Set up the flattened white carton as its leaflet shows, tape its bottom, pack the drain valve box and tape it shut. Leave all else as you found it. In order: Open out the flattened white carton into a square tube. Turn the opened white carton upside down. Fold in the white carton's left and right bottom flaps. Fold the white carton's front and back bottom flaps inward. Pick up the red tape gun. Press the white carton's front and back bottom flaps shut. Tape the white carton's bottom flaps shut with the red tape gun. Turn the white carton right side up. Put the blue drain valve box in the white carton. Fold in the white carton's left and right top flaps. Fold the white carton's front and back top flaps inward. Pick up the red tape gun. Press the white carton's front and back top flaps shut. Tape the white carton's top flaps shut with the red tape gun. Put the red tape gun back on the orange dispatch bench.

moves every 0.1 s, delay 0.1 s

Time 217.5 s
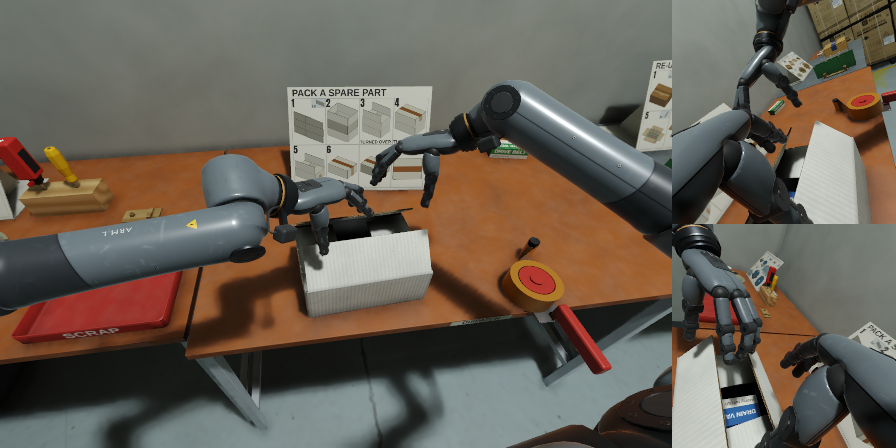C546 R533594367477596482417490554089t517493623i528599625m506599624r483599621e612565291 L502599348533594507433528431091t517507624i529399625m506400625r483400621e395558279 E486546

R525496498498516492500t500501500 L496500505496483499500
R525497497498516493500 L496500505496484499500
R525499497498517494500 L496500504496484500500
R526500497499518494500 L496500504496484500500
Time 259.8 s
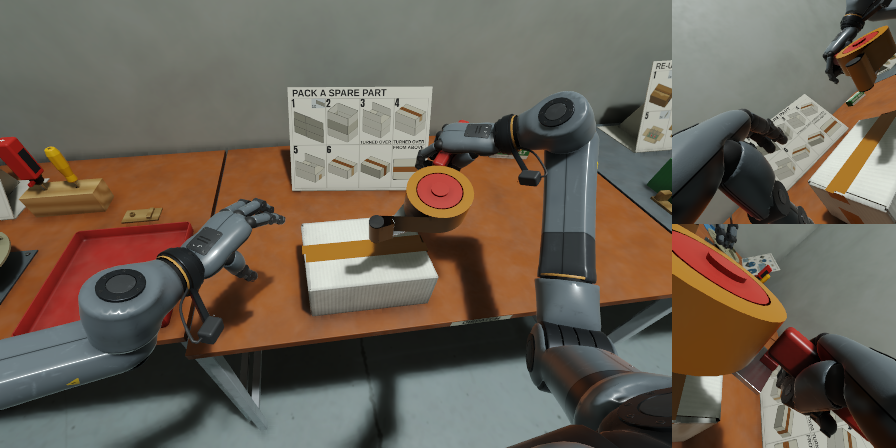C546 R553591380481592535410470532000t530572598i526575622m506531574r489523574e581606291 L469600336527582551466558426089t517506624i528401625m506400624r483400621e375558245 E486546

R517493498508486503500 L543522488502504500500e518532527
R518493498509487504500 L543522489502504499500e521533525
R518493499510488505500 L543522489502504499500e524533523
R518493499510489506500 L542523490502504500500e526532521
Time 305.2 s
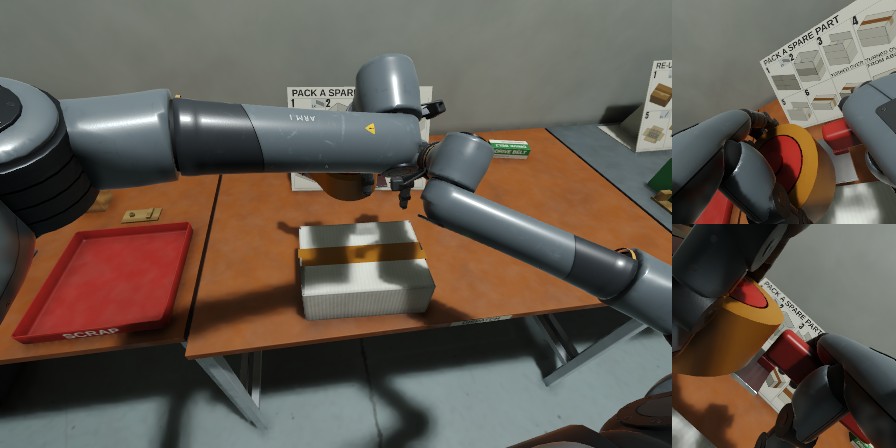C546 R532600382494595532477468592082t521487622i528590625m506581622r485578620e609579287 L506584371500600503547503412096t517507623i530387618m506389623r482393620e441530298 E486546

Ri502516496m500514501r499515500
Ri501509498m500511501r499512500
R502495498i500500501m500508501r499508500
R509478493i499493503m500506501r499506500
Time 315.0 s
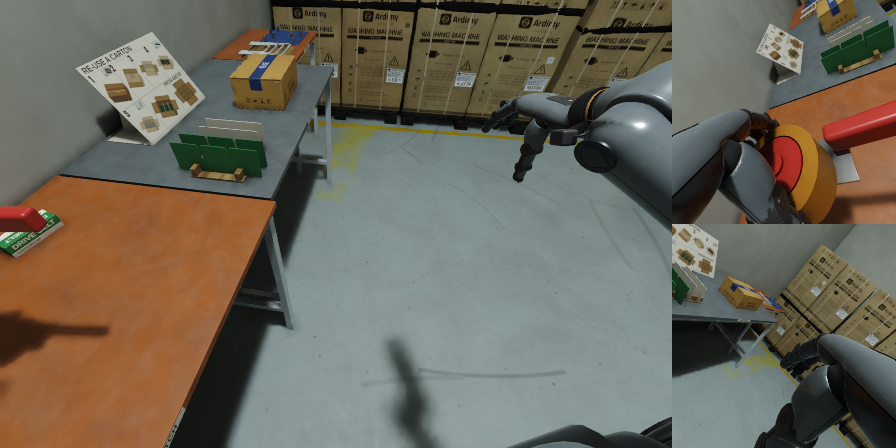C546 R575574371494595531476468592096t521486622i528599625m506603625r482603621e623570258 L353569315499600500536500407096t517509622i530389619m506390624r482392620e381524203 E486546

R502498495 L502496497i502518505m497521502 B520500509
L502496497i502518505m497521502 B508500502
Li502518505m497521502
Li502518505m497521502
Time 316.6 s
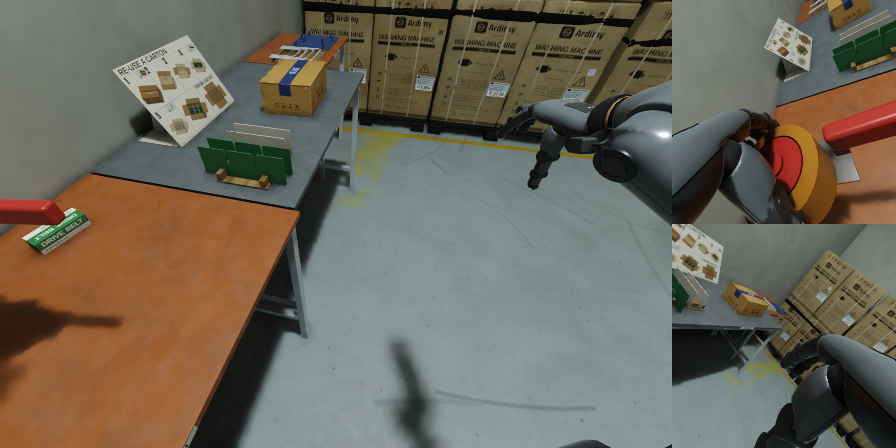C545 R585573365496595532483468593096t521486622i528599625m506603625r482603621e625571250 L359569325499600500530500405096t517509622i530389619m506390624r482392620e379525213 E490545

Li502518505m497521502 E627479
Li502518505m497520502 E629479
Li502518505m497520502 E616481
Li502518505m497521502 E588485
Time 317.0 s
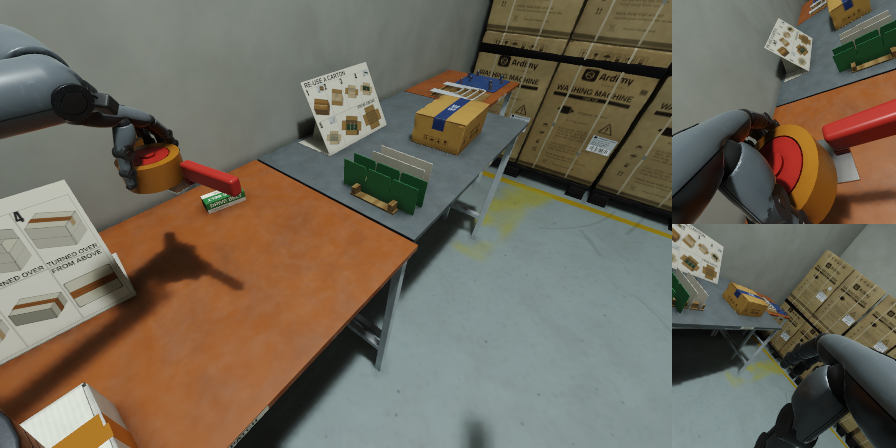C540 R640575306512595530530468590096t521486622i528599625m506603625r482603621e619572186 L423570381500600501480500402096t517509622i530389619m506391624r482392620e385526274 E519540

Li502518505m497521502 E552491
Lt501466503i502518505m497521502
Li502518505m497521502
Li502518505m497521502
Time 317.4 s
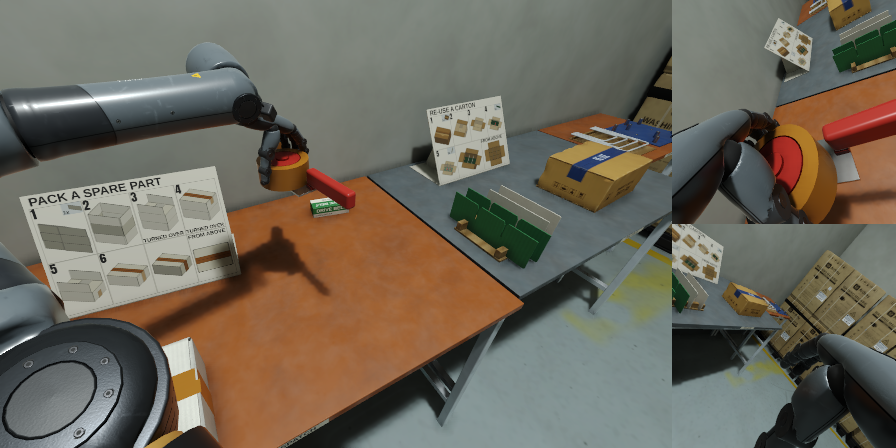C537 R656576261520595525556468576096t521486622i528599625m506603625r482603621e600574153 L471571397500600501452500413096t517509622i530389619m506391624r482392620e404527305 E536537

Li502518505m497521502
Li502518505m497521502
Li502518505m496521502
L499502502i502518505m496521502
L496515514i502518505m496521502
L493529526501501500500i502518505m496521502
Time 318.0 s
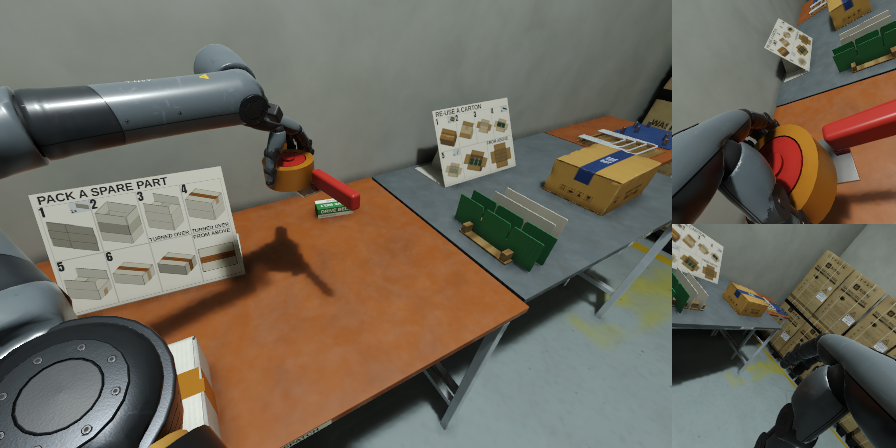C537 R657576259521595525556468576096t521486622i528599625m506603625r482603621e600574152 L473572398500600501451501413096t517509622i530389619m506390624r482392620e405527306 E537537

L491536531501501499500i502518505m496521502
L491537531501501499500i503518505m496521502
L491536530i503518505m496521502
L491535530502500500500i503518505m496521502
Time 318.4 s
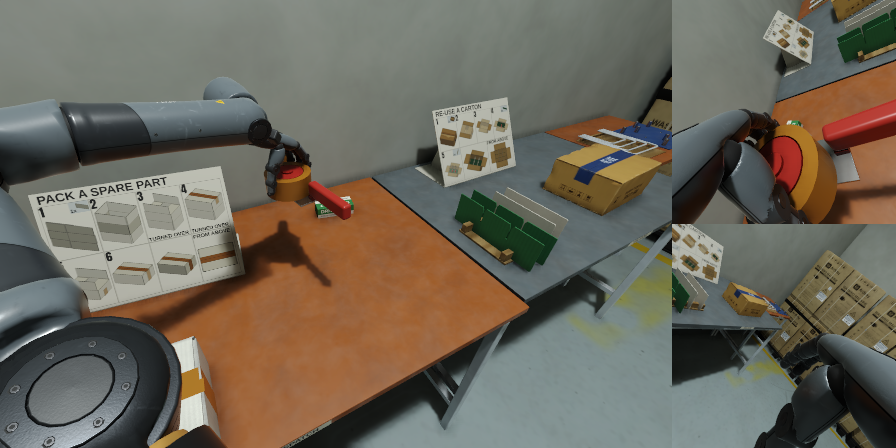C537 R657576259521595525556468576096t521486622i528599625m506603625r482603621e600574152 L469587410500600501449501414096t517509622i530389619m506390624r482392620e409529313 E537537

L491534530502500499500i503518505m496521502
L491536530502501499500i503518505m496521502
L491538528i503518505m496521502
L493540523502500500500i503518505m496521502
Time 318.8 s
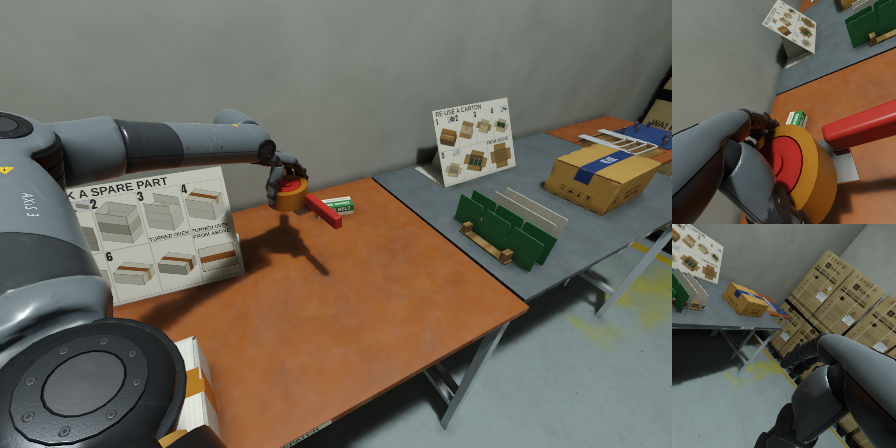C537 R657576259521595525556467576096t521486622i528599625m506603625r482603621e600574152 L465603424501600503448503414096t517509622i530389619m506390624r482392620e416535323 E537537

L496543512i503518505m496521502e516515516
L498546503i503518505m496521502
L500546499i503518505m496521502
L499547498i503518505m496521502
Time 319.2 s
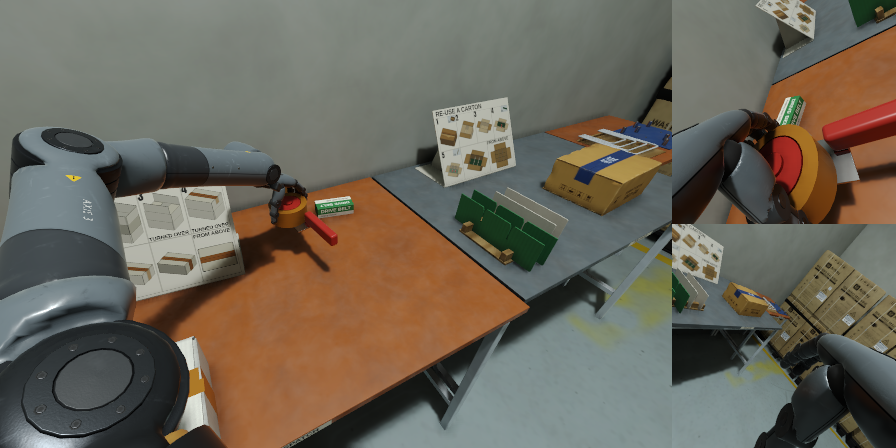C537 R657576259521595525556468576096t521486622i528599625m506603625r482603621e600574152 L463622430500600504448504415096t517509622i530389619m506390624r482392620e424542330 E537537

L500548499i503518505m496521502
L500545499500500499500i503518505m496521502
L500531499i503518505m496521502
L499515499i503518505m496521502
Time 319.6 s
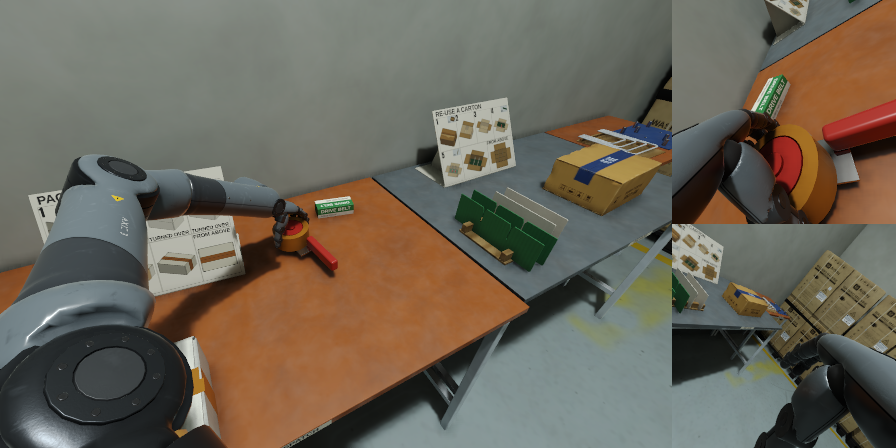C537 R657576259521595525556468576096t521486622i528599625m506603625r482603621e600574152 L463644430501600504448504415096t517509622i530389619m506390624r482392620e429553334 E537537

L499506498t502466503i503518505m496520502
Li503518505m496521502
Li503518505m496521502
Li503518505m496521502
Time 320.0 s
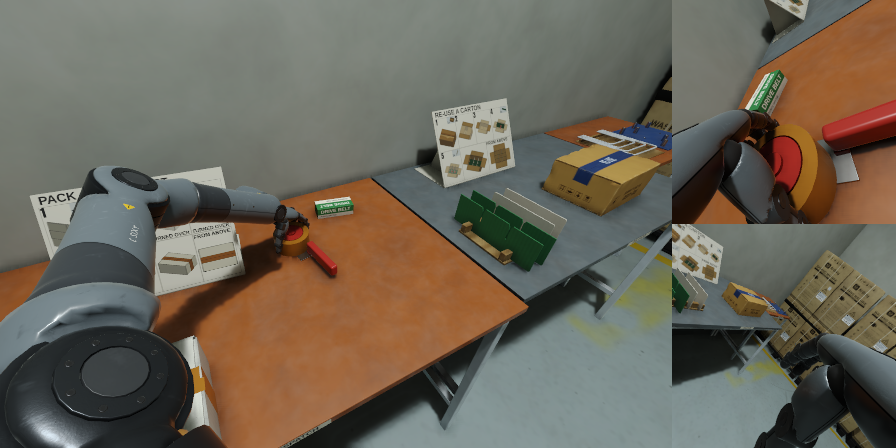C537 R657576259521595525556467576096t521486622i528599625m506603625r482603621e599574153 L463646431501600506448505415096t516509622i530389619m506390624r482392620e430555335 E537537

L499507499t502476503i502512504m498515502
Lt500493502i501504502m499504501
Lt500501500i500499500m500499500r500499500
Lt500501500i500500499m500499499r500498500
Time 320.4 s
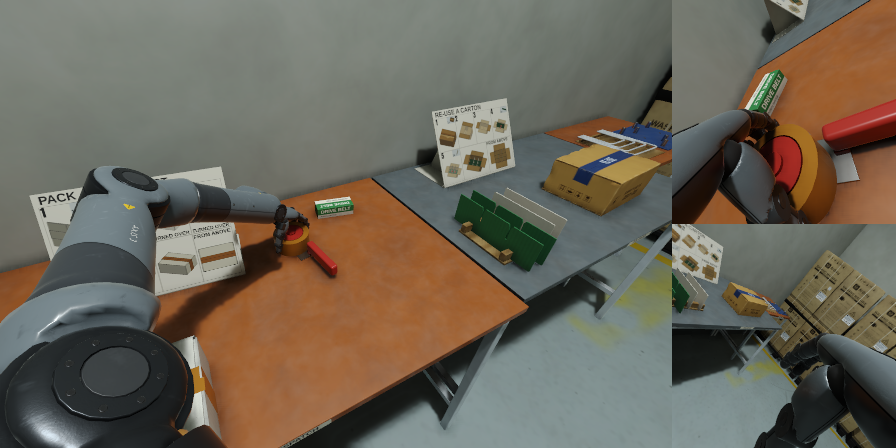C537 R657576259521595525556467576096t521486622i528599625m506603625r482603621e599574153 L463646431501600505448505415096t517509622i530387618m506390624r482392620e430555335 E537537

Lt500500501i500500499m500498499r500497499
Lt500500501i500499499m500498498r500497499
Lt500503499i501494496m500495496r499494497
Lt500513493i502486490m500491493r499491494
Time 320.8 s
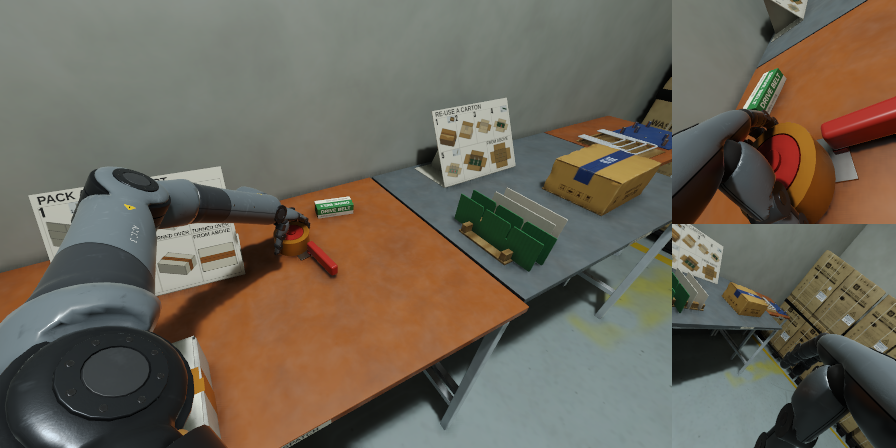C537 R657576259521595525556467576096t521486622i528599625m506603625r482603621e600574152 L463647431501600505448505415096t516517620i530384616m506387622r482389619e430556335 E537537

Lt501519489i502485488m500488490r499489491
Lt501516488i501491492m500490492r499493494
Lt501505494i500498498m500496496r499493495
Li500501501
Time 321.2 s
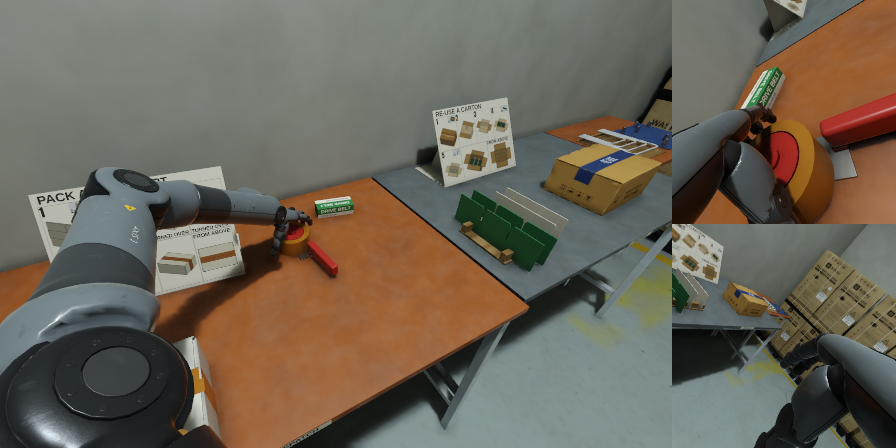C537 R657576259521595525556468576096t521486622i528599625m506603625r482603621e600573152 L463648430501600505448505415096t517533611i532369605m506375613r481379611e430556334 E537537

Lt500497501
Lm500500501
Li500501501
Li500502502
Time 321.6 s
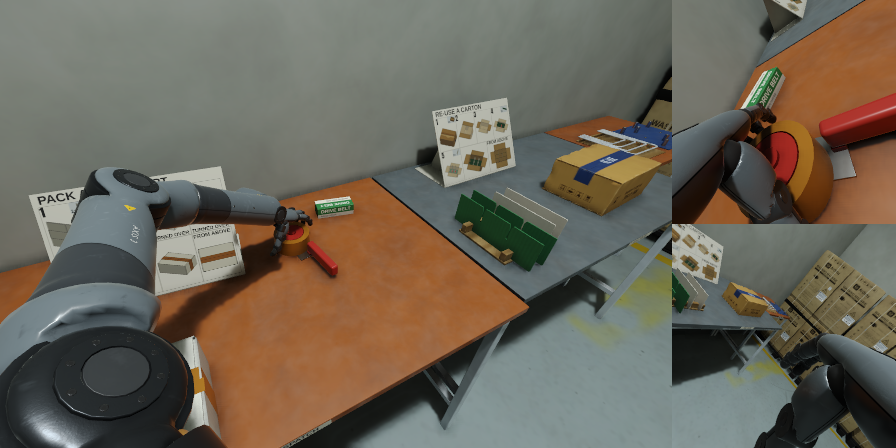C537 R657576259521595525556467576096t521486622i528599625m506603625r482603621e600574152 L463648430501600505448505415096t517532610i532370606m506374612r480375609e430556335 E537537

Li500503503
Li500504504
Li500504504
hold
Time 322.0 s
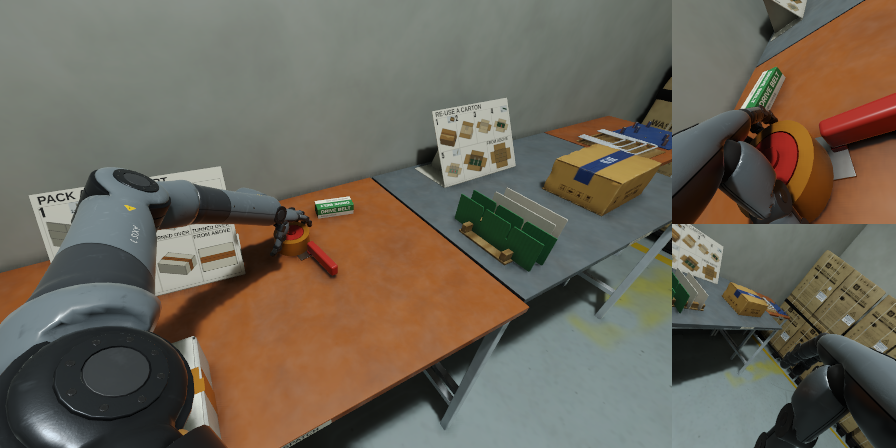C537 R657576259521595525556467576096t521486622i528599625m506603625r482603621e600574152 L463648430501600505448505415096t517531610i531374610m506374613r480375609e430556335 E537537

L500500501
hold
hold
L500497500
